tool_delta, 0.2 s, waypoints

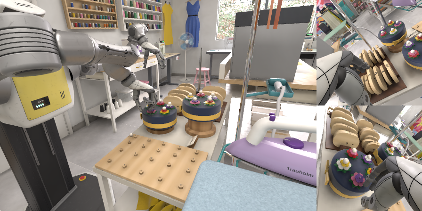R -74 307 714, 0 100 0, 92 0 40, 22, tips 15 32 134, 26 70 135, 6 70 135, -11 44 71. L -40 182 1059, 0 100 0, -93 0 37, 104, tips 9 10 133, 25 -112 135, 6 -113 135, -11 -113 131. Base. Camera 452, -2 38 92, 100 5 0

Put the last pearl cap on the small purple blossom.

R505461523501500480500t500500500i500500500m500500500r500500500 L500500500500500500500 B500500500
